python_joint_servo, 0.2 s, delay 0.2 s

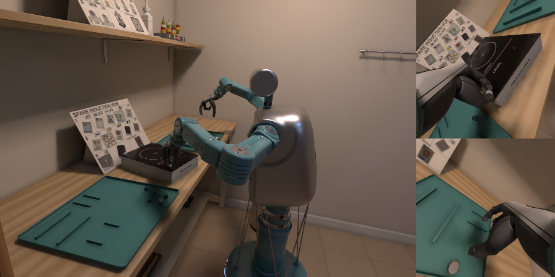R joints 121 70 -81 122 76 -90 60, 502 -318 173, 0 0 -100, 99 -17 0, 44, tips 18 1 124, 24 84 125, 5 34 76. L joints 132 85 -109 129 88 -60 17, 458 303 85, 0 0 -100, -88 48 0, 7, tips 15 -36 124, 24 -57 125, 6 -59 125. Torso joints 193. Base. Camera 57 1163 529, 26 -91 -32, -95 -30 6
right.servo_j([2.107, 1.228, -1.409, 2.134, 1.325, -1.578, 1.041])
right.gripper.move(0.044)
right.move_thumb(0.018, 0.001, 0.124)
right.move_index(0.024, 0.084, 0.125)
right.move_middle(0.005, 0.034, 0.076)
left.servo_j([2.305, 1.485, -1.898, 2.250, 1.530, -1.052, 0.305])
left.gripper.move(0.007)
left.move_thumb(0.015, -0.036, 0.124)
left.move_index(0.024, -0.057, 0.125)
left.move_middle(0.006, -0.059, 0.125)
torso.move(0.193)
base.move(0.000, 0.000, 0.000)

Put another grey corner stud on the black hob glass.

right.gripper.move(0.043)
right.move_thumb(0.018, 0.000, 0.124)
left.servo_j([2.293, 1.488, -1.903, 2.254, 1.516, -1.040, 0.308])
left.gripper.move(0.000)
left.move_thumb(0.016, -0.051, 0.119)
left.move_index(0.023, -0.051, 0.122)
left.move_middle(0.006, -0.051, 0.122)
